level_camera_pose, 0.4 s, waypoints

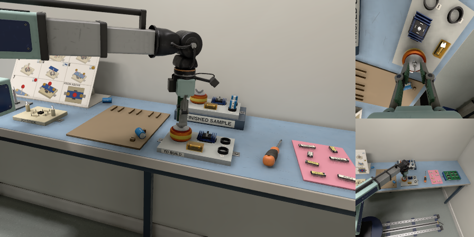R 30 304 743, 0 100 0, 19 0 -98, 26. Base. Camera 388, 2 38 93, 100 -6 0
R507576436500600500519500402026 B500500500

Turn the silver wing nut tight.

R507579436500600500522500402026 B499500500
